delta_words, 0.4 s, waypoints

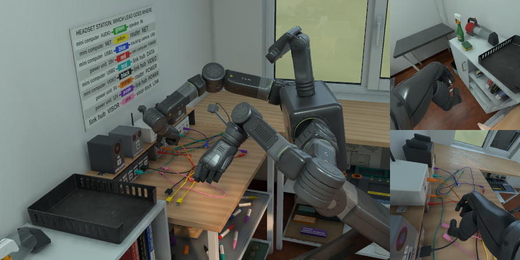R -172 789 1766, -26 92 28, 73 0 68, 12, tips 17 27 107, 18 66 108, 7 43 74, -10 40 66, -21 39 60. L -14 639 1179, -34 91 23, 57 0 82, 7, tips 17 -31 107, 18 -62 108, 6 -43 74, -10 -40 66, -22 -39 60. Base. Camera 907, -2 38 92, 100 6 0

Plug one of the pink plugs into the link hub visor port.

R left 14 down 120 away 15 tipaway 2 ccw 2 tipleft 2 open 1t500500500i500500500m500500500r500500500l500500500 L close 1t500500500i500500500m500500500r500500500l500500500 B500500500
